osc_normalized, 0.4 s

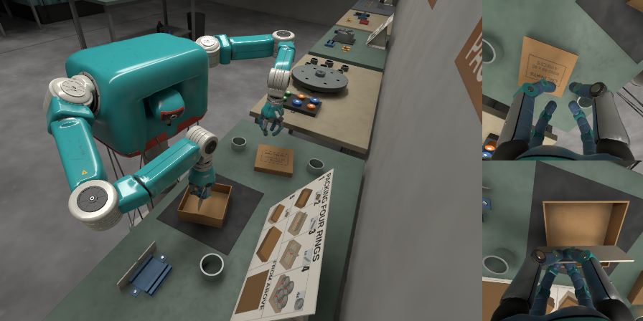R 363 -116 116, 0 0 -100, 34 94 0, 1, tips 0 -7 122, 7 0 123, 0 7 122, -8 0 122. L 380 258 182, 0 0 -100, 0 -100 0, 32, tips 0 22 123, 23 0 123, 0 -23 123, -23 0 123. Base. Camera 751 -544 766, -39 65 -65, 81 58 9

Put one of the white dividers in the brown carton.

[-0.021, 0.081, -0.019, 0.000, 0.000, 0.000, 1.00, 0.000, 0.000, 0.000, 0.000, 0.000, 0.000, 0.000, 0.000, 0.000, 0.000, 0.000, 0.000, 0.000, 0.000, 0.000, 0.000, 0.000, 0.000, 0.50, 0.000, 0.000, 0.000, 0.000, 0.000, 0.000, 0.000, 0.000, 0.000, 0.000, 0.000, 0.000, 0.000, 0.000, 0.000]
